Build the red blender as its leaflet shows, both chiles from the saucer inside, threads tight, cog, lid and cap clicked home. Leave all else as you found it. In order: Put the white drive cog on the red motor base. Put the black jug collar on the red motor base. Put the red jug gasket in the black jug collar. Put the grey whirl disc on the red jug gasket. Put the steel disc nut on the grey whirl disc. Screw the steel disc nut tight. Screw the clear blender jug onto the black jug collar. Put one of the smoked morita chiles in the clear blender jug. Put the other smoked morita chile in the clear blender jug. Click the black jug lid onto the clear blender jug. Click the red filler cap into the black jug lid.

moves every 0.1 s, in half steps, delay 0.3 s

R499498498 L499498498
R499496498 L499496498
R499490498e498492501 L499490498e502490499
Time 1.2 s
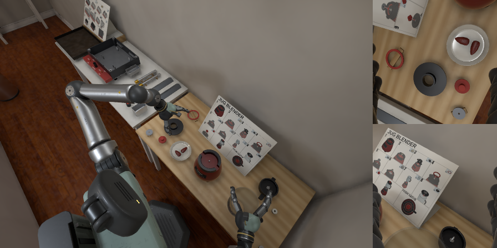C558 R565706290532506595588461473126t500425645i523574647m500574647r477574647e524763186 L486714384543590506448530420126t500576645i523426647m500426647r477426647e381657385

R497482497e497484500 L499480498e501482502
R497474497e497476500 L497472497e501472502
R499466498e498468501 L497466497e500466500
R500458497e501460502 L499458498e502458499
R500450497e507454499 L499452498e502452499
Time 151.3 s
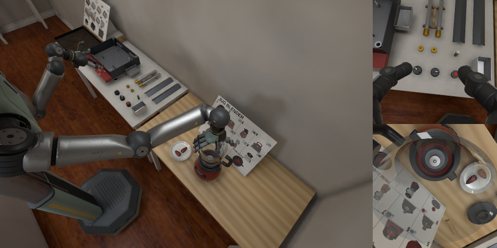C558 R530708346501600499400501494126t500410636i523587639m500587638r477587639e453659323 L366694472547574548572500430053t500537645i523400631m500466646r477402633e295708397

hold
R496494498
R494482500e499508490
R496466501e492532470
R494458500e482548468
R496454498e480540483
R497464497e486522499
R499480498
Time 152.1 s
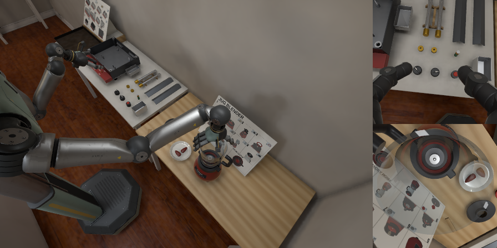C558 R530705346500600499400500494126t500411636i523587639m500587638r477587638e453662319 L366694473547574548572500430053t500537645i523400631m500466646r477402633e295708397

R498494501
R498498501
hold
hold
hold
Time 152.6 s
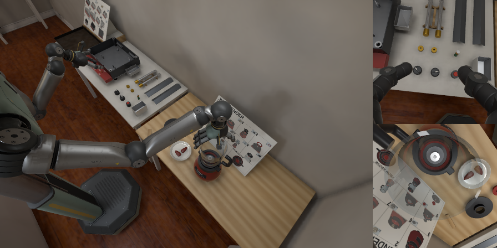C558 R530698346501600499400501494126t500411636i523587639m500587638r477587638e450668317 L366694473547574548572500430053t500537645i523400631m500466646r477402633e295708397

Rt500501501i500501499m500499501r500501500
Rt500504503i500506497m500496503r500505498
Rt500509506i500510495m500491506r500510495
Rt500511507i500512493m500489507r500512493
Rt500510506i500507496m500491505r500507495
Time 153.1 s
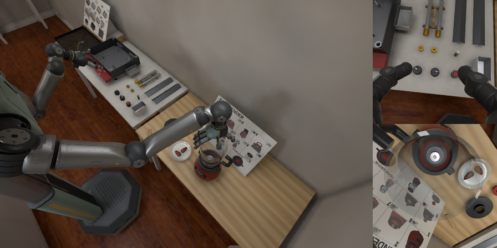C558 R530698346501600499400501494126t500412637i523587638m500586639r477588638e450668317 L366694472547574548572500430053t500537645i523400631m500466646r477402633e295708397

Ri500505496m500494503r500505496
Ri500503497r500504497
Ri500502498m500499501
Rm500498501
R500486506500498497500t500504500m500495500
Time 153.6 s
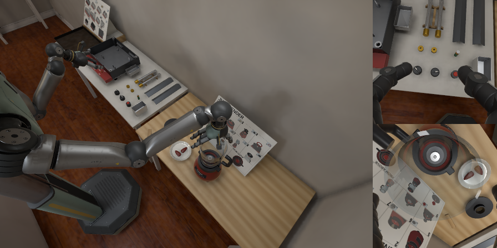C558 R530698346501600499400501494126t500423644i523601631m500575646r477600631e450668317 L366694472547574548572500430053t500537645i523400631m500466646r477402633e295708397

R502482509500496497500t500507500m500492500
R500488506t500510500m500490500
Rt500511500m500490500
Rt500509500m500490500
Rt500508500m500490500
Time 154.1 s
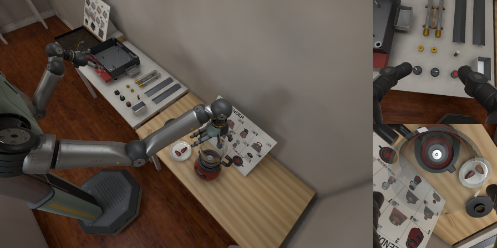C558 R530696347502600499400502492120t500430645i523603629m500567647r477603629e450667317 L366694472547574548572500430053t500537645i523400631m500466646r477402633e295708397

Rt500506500m500489500
Rt500506500m500489500
Rt500507500m500489500
Rt500508499m500489500
Rt500508499m500489500
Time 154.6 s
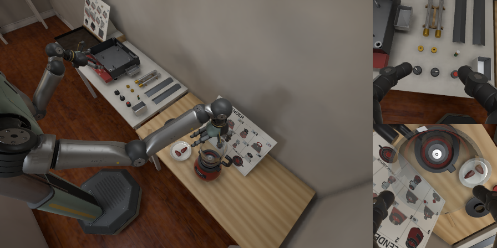C558 R530696347502600499400502492091t500442646i523603629m500551647r477603629e451667318 L366694472547574548572500430053t500537645i523400631m500466646r477402633e295708397

Rt500509500m500488500
Rt500509500m500488500
Rt500509500m500488500
Rt500509500m500495500
Rt500509500m500495500
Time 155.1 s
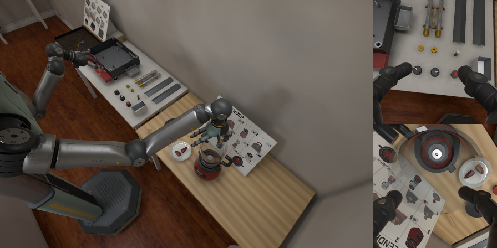C558 R530696347502600499400502492064t500452645i523603629m500534647r477603629e451667318 L366694472547574548572500430053t500537645i523400631m500466646r477402633e295708397

Rt500510500m500497500
Rt500511500
hold
Rt500506499i500498502m500489497r500499501
Rt500501500i500500501m500499500
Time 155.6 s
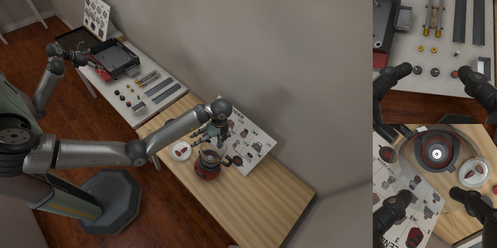C558 R530696347502600499400502492043t500464645i523603629m500525647r477603629e451667318 L366694472547574548572500430053t500537645i523400631m500466646r477402633e295708397

R497498500500488500500t500503500
R497498500500474500500t500504500m500505501
R497498500500458500500i500500499r500500499
R497496500498448501500m500501500
R501480510498460501500i500503497r500501499
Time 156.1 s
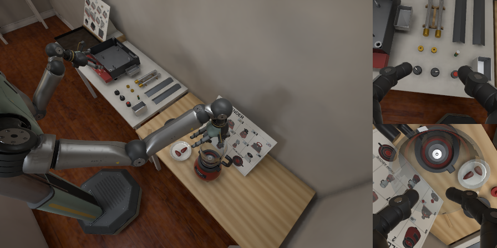C558 R530696347502600499401502486031t500472645i523602630m500521647r477602630e450667318 L366694472547574548572500430053t500537645i523400631m500466646r477402633e295708397

R505462524500476500500i500502498
R514458549503462497500r500503498
R519466574507430496500r500503497
R518478582509410495500r500502498
R514490580509406492500i500503498
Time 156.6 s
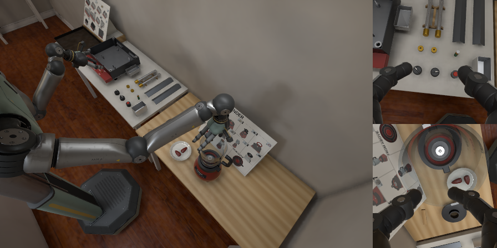C558 R532691351501600500412501452030t500475645i523599632m500523647r477600631e451665320 L366694472547574548572500430053t500537645i523400631m500466646r477402633e295708397

R509500577509404489500
R505508573508404488500i500504496
R498516565507406486500
R490526562507406483500e501484513
R484536554505406482500e497498505
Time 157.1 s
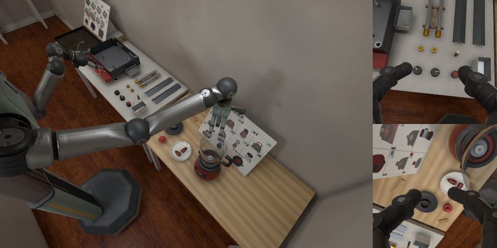C558 R537688373504599510478510403030t500475645i523600631m500523647r477602629e453653332 L366694473547574548572500430053t500537645i523400631m500466646r477402633e294708397

R476542545505406482500
R469550532503406482500
R464552523501406480500
R461554513500406479500
R459554504497408479500
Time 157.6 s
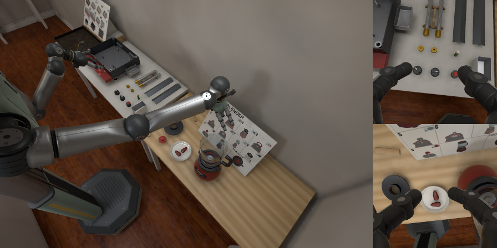C558 R534698388506598519563511423030t500475645i523602629m500523647r477602629e452651336 L366694472547574548572500430053t500537645i523400631m500466646r477402633e295708396

R458554497496408480500e496526483
R455556494494406481500e499520480
R455554488493406480500e497522479
R456554486491408481500
R455556481490406482500
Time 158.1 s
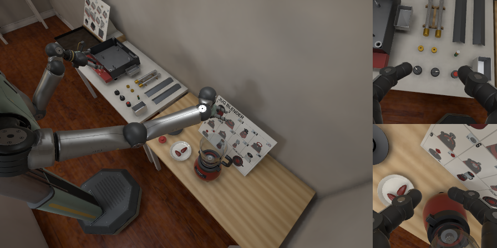C558 R524713391508597522600492501030t500475645i523602629m500523647r477602629e448662334 L366694472547574548572500430053t500537645i523400631m500466646r477402633e295708397

R453558480488406484500
R453560477487408485500
R452560475487406488500
R451564471485406489500
R450568470485406492500
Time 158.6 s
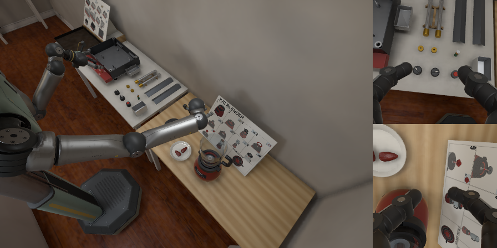C558 R512729387507598519559481578030t500475645i523602629m500523647r477602629e446669327 L366694472547574548572500430053t500537645i523400631m500466646r477402633e295708397

R450574467485408495500
R451576465483408496500
R457574469486420499500
R464572473489432499500
R474560483493450501500
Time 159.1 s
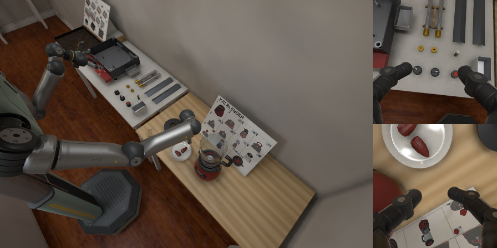C558 R499749379502600509475492596030t500475645i523602629m500523647r477603629e444675320 L366694472547574548572500430053t500537645i523400631m500466646r477402633e295708397

R484548488494464502500
R492528494497480500500
hold
hold
R499496498500500500500
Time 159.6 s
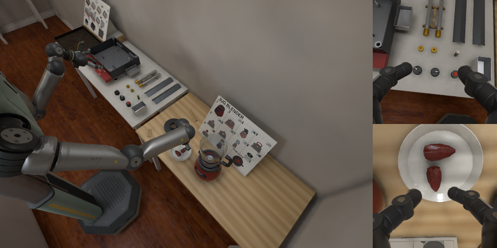C558 R493766373499600500431499572030t500475645i523602629m500523647r477603629e443677318 L366694472547574548572500430053t500537645i523400631m500466646r477402633e295708397

hold
hold
R497520500500502500500
R498542501
R498552501500502500500
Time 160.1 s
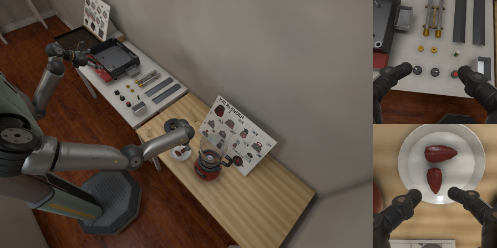C558 R493766373500600500430500571030t500475645i523602629m500523647r477603629e443677318 L366694472547574548572500430053t500537645i523400631m500466646r477402633e295708397

R500548503499502498500
R498538501499502498500
R497526500
R497512497
R497502497
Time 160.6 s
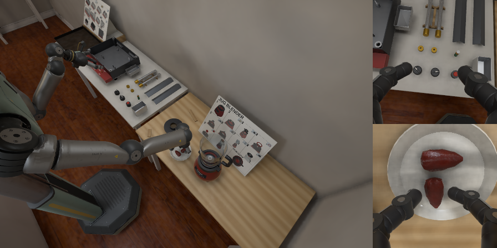C558 R493778374499600499431500573030t500475645i523602629m500523647r477603629e442676323 L366694472547574548572500430053t500537645i523400631m500466646r477402633e295708397

hold
hold
hold
R497500500
R496502498
R496496498
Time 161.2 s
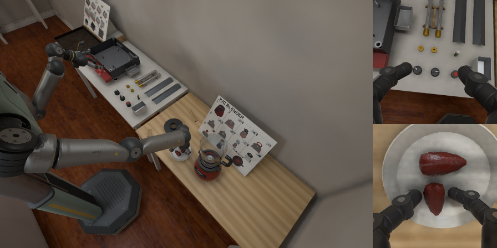C558 R493781374500600499431500573030t500475645i523602629m500523647r477603629e441676325 L366694472547574548572500430053t500537645i523400631m500466646r477402633e295708397

hold
hold
hold
hold
hold
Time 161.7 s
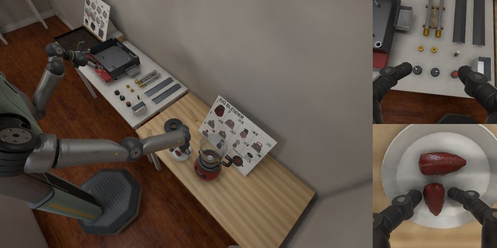C558 R493781374500600499431500573030t500475645i523602629m500523647r477603629e441676325 L366694472547574548572500430053t500537645i523400631m500466646r477402633e295708397

R497500500
R499502498t500504500m500496500
R496502498t500505500m500495500
Rt500505500
Rt500505500m500495500
Rt500505500m500499500
Rt500502499i500499501m500497499r500499501
